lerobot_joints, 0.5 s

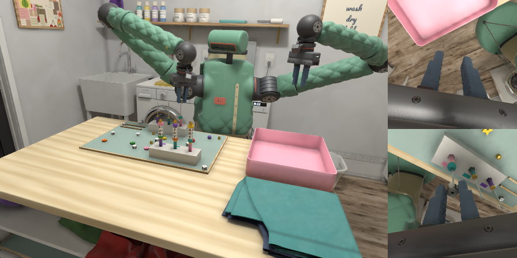R joints -17 134 38 136 134 -79 29, 453 -235 1041, -15 -8 -99, 49 -87 0, 19. L joints 133 58 -97 124 -55 102 12, 519 246 1151, 0 0 -100, -83 -56 0, 27. Torso joints 479. Camera 1542 -135 1322, -93 -3 -36, -5 100 3
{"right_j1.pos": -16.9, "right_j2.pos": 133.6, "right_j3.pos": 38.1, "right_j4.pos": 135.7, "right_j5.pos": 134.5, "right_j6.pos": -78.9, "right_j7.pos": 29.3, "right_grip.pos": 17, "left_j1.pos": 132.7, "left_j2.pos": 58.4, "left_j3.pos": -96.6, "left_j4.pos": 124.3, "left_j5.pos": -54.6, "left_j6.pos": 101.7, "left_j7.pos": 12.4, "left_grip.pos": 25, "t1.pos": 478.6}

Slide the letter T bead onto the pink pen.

{"right_j1.pos": -19.1, "right_j2.pos": 133.6, "right_j3.pos": 36.2, "right_j4.pos": 138.0, "right_j5.pos": 131.1, "right_j6.pos": -75.3, "right_j7.pos": 30.7, "right_grip.pos": 12, "left_j1.pos": 132.8, "left_j2.pos": 58.4, "left_j3.pos": -96.6, "left_j4.pos": 124.2, "left_j5.pos": -54.6, "left_j6.pos": 101.7, "left_j7.pos": 12.4, "left_grip.pos": 25, "t1.pos": 478.6}
